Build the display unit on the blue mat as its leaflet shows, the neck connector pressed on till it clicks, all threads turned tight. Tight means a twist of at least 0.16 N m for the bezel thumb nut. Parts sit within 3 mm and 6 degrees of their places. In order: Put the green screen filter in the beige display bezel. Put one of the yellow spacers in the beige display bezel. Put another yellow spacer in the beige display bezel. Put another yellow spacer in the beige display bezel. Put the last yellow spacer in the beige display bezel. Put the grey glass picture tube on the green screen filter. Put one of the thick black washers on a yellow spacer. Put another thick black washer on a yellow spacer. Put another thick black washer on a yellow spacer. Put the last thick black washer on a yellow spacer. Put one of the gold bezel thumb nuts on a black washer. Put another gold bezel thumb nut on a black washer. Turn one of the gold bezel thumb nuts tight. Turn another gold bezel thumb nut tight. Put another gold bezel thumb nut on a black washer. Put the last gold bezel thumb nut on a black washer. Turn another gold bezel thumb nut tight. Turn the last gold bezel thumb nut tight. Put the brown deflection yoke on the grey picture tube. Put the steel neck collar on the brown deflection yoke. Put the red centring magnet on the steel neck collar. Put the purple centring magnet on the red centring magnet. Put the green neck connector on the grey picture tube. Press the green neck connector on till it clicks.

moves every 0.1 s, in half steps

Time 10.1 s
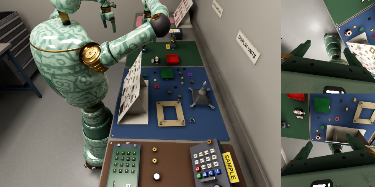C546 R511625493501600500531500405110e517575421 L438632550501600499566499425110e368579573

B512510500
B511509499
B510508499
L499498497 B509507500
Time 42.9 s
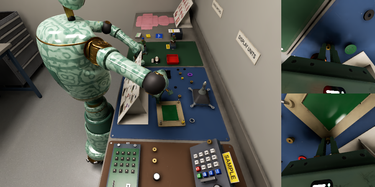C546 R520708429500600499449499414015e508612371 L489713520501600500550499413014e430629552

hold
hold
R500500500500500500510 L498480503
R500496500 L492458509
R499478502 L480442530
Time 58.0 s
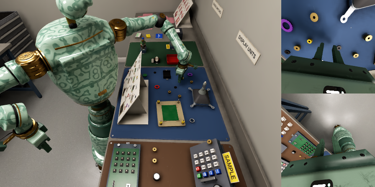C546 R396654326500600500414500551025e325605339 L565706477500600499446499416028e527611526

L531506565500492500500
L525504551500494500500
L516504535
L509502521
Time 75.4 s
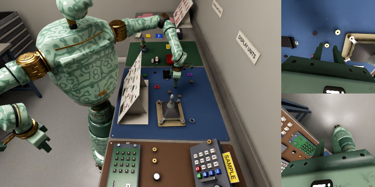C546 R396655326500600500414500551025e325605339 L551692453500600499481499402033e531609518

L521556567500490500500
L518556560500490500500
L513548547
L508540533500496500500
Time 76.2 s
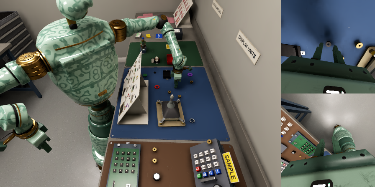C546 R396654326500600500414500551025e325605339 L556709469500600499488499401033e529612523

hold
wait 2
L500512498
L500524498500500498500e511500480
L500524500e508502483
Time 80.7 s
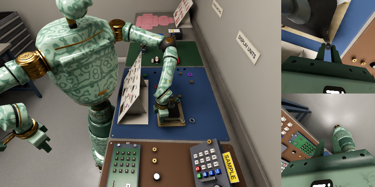C546 R396654325500600500414500551025e325605339 L520700387500600499514499401020e533617453

hold
L500500502
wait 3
L500502500
L502504500
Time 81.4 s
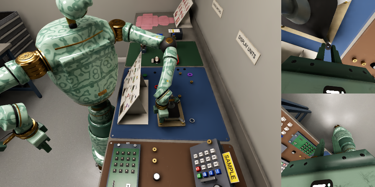C546 R396655325500600500414500551025e325605339 L520701387500600499514499401020e533617453

L500506500
L500510502
L500512502
L500510500
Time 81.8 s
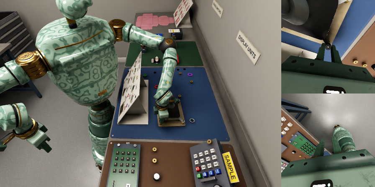C546 R396655325500600500414500551025e325605339 L520703387500600499513499401020e533619453

L500510500
L500510502
L500506502
hold
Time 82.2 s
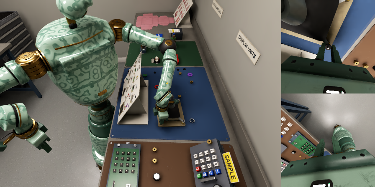C546 R396654326500600500414500551025e325605339 L520705387500600499513499401020e532620453

hold
L500502500500500500510
hold
hold
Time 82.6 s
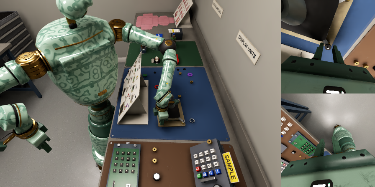C546 R396655326500600500414500551025e325605339 L520705387500600499513499401030e532620453

hold
L500492502
L500474502
L502450507
L504428517
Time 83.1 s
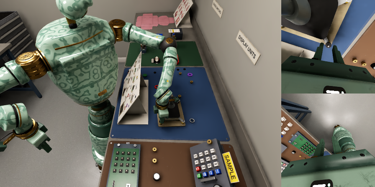C546 R396655325500600500414499551025e325605339 L521699388500600499513499401030e534617454

L509424537
L515436563
L518454585
L521476598
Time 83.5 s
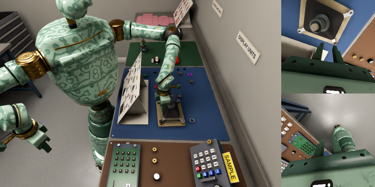C546 R396655325500600500414500551025e325605339 L523686397500600499513499401030e539608469

L522494602
L522504602
L522508602
L522510602
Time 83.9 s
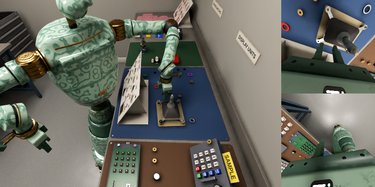C546 R396655326500600500414500551025e325605339 L528685419500600499513499401030e539607491

L522512602
L523510600
L528510597500498498500
L532510596
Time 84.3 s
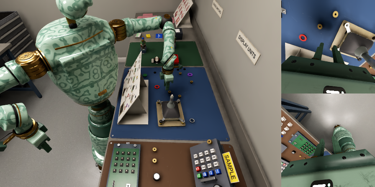C546 R396654326500600500414500551025e325605339 L535688444500600499514499401030e533608514

L534510597502500500503
L538510596
L541510592
L546510591
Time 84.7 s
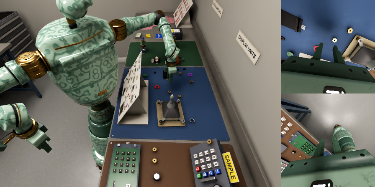C546 R396654326500600500414500551025e325605339 L543690465500600499514499401033e523608531

L550510589
L555512588e465500535
L558510584e471504526
L558510582e479504518
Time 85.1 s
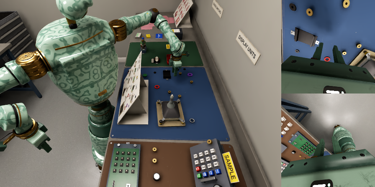C546 R396655326500600500414500551025e325605339 L554693482500600499514499401033e516608539

L558510582e487502511
L558510582e493502504
L558512582e500502500
L558516582500498500500e508502492
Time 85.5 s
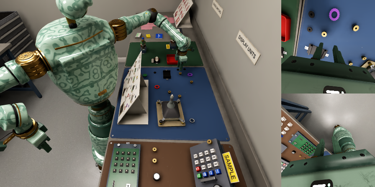C546 R396654326500600500414500551025e325605339 L569695503500600499514499401033e514608540

L559522580
L554530573
L544536562
L532540545
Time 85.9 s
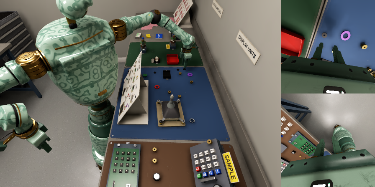C546 R396654326500600500414500551025e325605339 L581702519500600499515499401033e520609535

L522540528
L511532513
L503520505
hold
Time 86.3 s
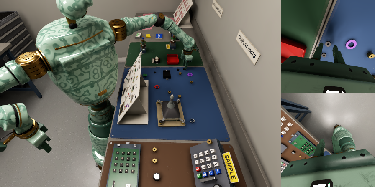C546 R396654326500600500414500551025e325605339 L584709523501600499515499401033e525611529

hold
hold
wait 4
L498502500
hold
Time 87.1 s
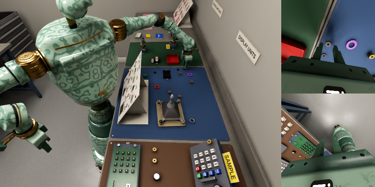C546 R396654326500600500414500551025e325605339 L584709523501600499515499401033e525611529

hold
hold
L500512500500502500500
L500524498
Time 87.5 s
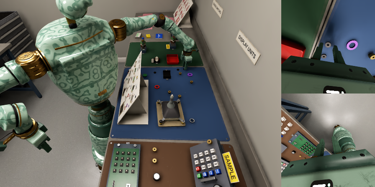C546 R396654326500600500414500551025e325605339 L584710523501600499514499401033e525611528

L500522500
L500514500
L500506500
hold
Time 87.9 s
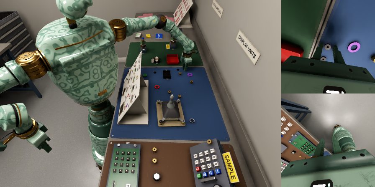C546 R396654326500600500414500551025e325605339 L584714523501600499514499401033e527613525

hold
L500500502500502500483
hold
hold
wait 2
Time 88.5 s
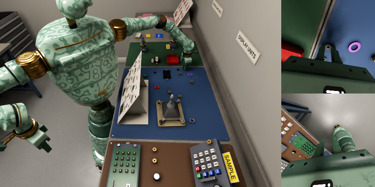C546 R396654326500600500414500551025e325605339 L584714523501600499513499401020e527613525

L498498500500500498494
hold
L500500498500498500500
L500500500
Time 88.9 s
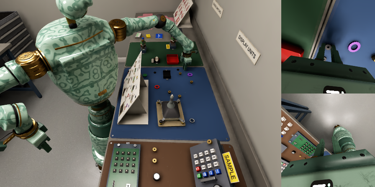C546 R396654326500600500414500551025e325605339 L584714523502600499513499401020e527612526

hold
L500496500
L498482493
L497466481500502500500
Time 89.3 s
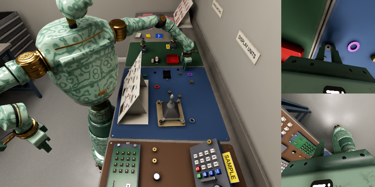C546 R396654326500600500414499551025e325605339 L584712522501600500514499401020e526612527

L491462454500504500500
L483468426500504500500
L481476411500504500500
L480482405500506500500
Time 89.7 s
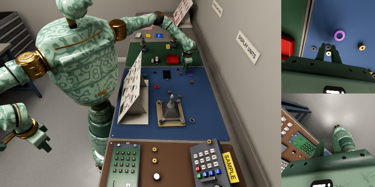C546 R396654326500600500414500551025e325605339 L581706510502600500511500401020e523609531

L479486400500506500500
L479488400500506502500
L477490400500506502500
L477490402500506500500
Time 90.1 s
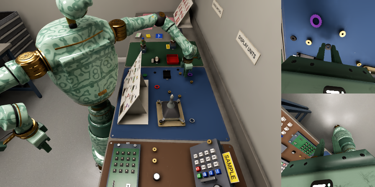C546 R396654326500600500414499551025e325605339 L576703486501600500506500400020e527609525

L479490402498506500500
L479490400498506500500
L479490400500506500500
L477490402500506502500
